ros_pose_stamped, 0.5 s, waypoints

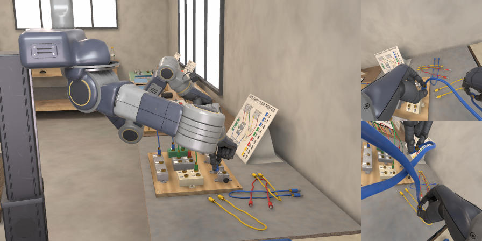R 480 -64 1061, -7 17 -98, 83 56 4, 1, tips 12 36 124, 16 59 126, 6 45 62, -10 43 55, -22 42 50. L 496 70 1168, 7 -16 -98, -96 -28 -3, 2, tips 15 -35 124, 16 -60 126, 7 -45 62, -10 -43 55, -22 -42 51. Base. Camera -34 -1192 1524, 32 92 -25, 94 -33 -1
right_pose: {position: {x: 0.4796, y: -0.0638, z: 1.0607}, orientation: {x: -0.467, y: -0.880, z: -0.058, w: 0.068}}
right_gripper: {position: 0.0011}
right_thumb: {thumb_x: 0.0117, thumb_y: 0.0361, thumb_z: 0.1245}
right_index: {index_x: 0.0164, index_y: 0.0591, index_z: 0.1257}
right_middle: {middle_x: 0.0061, middle_y: 0.0453, middle_z: 0.0621}
right_ring: {ring_x: -0.0104, ring_y: 0.0431, ring_z: 0.0553}
right_little: {little_x: -0.0222, little_y: 0.0421, little_z: 0.0504}
left_pose: {position: {x: 0.4958, y: 0.0701, z: 1.1676}, orientation: {x: 0.795, y: -0.600, z: 0.078, w: 0.041}}
left_gripper: {position: 0.0018}
left_thumb: {thumb_x: 0.0146, thumb_y: -0.0355, thumb_z: 0.1242}
left_index: {index_x: 0.0163, index_y: -0.0596, index_z: 0.1256}
left_middle: {middle_x: 0.0068, middle_y: -0.0450, middle_z: 0.0625}
left_ring: {ring_x: -0.0098, ring_y: -0.0430, ring_z: 0.0554}
left_little: {little_x: -0.0219, little_y: -0.0416, little_z: 0.0506}
base: {forward: 0.0000, left: 0.0000, turn_left: 0.000}

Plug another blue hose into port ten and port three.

right_pose: {position: {x: 0.4795, y: -0.0641, z: 1.0606}, orientation: {x: -0.466, y: -0.880, z: -0.058, w: 0.068}}
right_gripper: {position: 0.0000}
right_thumb: {thumb_x: 0.0182, thumb_y: 0.0532, thumb_z: 0.1190}
right_index: {index_x: 0.0178, index_y: 0.0441, index_z: 0.1199}
right_middle: {middle_x: 0.0061, middle_y: 0.0447, middle_z: 0.0628}
right_ring: {ring_x: -0.0107, ring_y: 0.0429, ring_z: 0.0553}
right_little: {little_x: -0.0220, little_y: 0.0420, little_z: 0.0498}
left_pose: {position: {x: 0.4956, y: 0.0702, z: 1.1671}, orientation: {x: 0.795, y: -0.600, z: 0.078, w: 0.041}}
left_gripper: {position: 0.0000}
left_thumb: {thumb_x: 0.0178, thumb_y: -0.0517, thumb_z: 0.1182}
left_index: {index_x: 0.0179, index_y: -0.0440, index_z: 0.1203}
left_middle: {middle_x: 0.0068, middle_y: -0.0450, middle_z: 0.0627}
left_ring: {ring_x: -0.0099, ring_y: -0.0425, ring_z: 0.0556}
left_little: {little_x: -0.0213, little_y: -0.0410, little_z: 0.0511}
